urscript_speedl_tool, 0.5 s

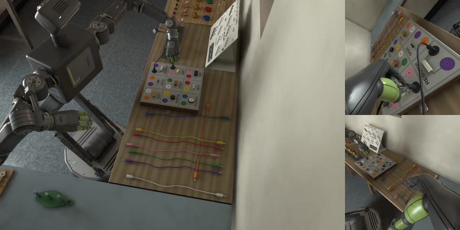R -357 868 603, -8 87 49, 98 -1 18, 96, tips 15 -12 123, 21 106 124, 4 106 125, -13 107 122, -28 104 102. L 32 1158 1230, 23 97 -4, 17 0 99, 0, tips 15 -39 124, 16 -55 125, 6 -44 71, -10 -40 64, -21 -39 57. Base. Camera 1247, 2 81 59, 100 -2 0

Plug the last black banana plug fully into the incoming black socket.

speedl(in_tool([-0.001, -0.003, 0.000, 0.00, 0.00, 0.00]), a=5) # right
rq_move(0) # right
set_thumb([0.000, 0.000, 0.000]) # right
set_index([0.000, 0.000, 0.000]) # right
set_middle([0.000, 0.000, 0.000]) # right
set_ring([0.000, 0.000, 0.000]) # right
set_little([0.000, 0.000, 0.000]) # right
speedl(in_tool([0.009, 0.000, 0.028, 0.00, 0.00, 0.00]), a=5) # left
rq_move(255) # left
set_thumb([0.000, 0.000, 0.000]) # left
set_index([0.000, 0.000, 0.000]) # left
set_middle([0.000, -0.001, -0.011]) # left
set_ring([0.000, 0.000, -0.009]) # left
set_little([0.000, 0.000, -0.006]) # left
set_base([0.000, 0.000, 0.000])
